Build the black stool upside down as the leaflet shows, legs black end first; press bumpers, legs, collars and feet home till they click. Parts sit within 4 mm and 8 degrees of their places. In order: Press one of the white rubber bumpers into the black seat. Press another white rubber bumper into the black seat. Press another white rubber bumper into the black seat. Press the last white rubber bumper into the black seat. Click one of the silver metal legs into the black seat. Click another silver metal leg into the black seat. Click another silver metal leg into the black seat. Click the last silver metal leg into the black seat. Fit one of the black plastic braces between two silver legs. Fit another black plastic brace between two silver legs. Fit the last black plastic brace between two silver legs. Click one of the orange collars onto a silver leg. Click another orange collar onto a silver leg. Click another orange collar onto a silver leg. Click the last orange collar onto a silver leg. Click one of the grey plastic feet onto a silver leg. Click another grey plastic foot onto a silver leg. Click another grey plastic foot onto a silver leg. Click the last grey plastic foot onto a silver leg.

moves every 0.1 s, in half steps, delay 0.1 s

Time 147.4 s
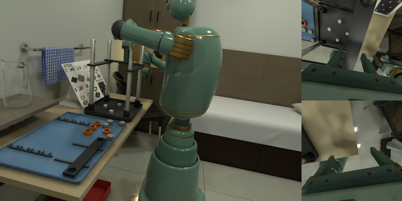C517 R495584637499600500519500598110e559559654 L465539580501600499518501598058e462492509

L481468444500488500500
L472480421500484500500
L468492407500482500500
L464498400500482500500e481510406
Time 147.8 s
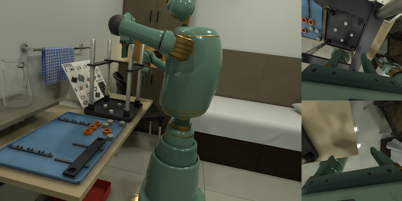C517 R495584637499600500519500598110e559559654 L461532568501600499510501599058e459488498

L463500399498480501500e488512402
L463500399497480499500
L464498396499480498500
L464500396499480498500
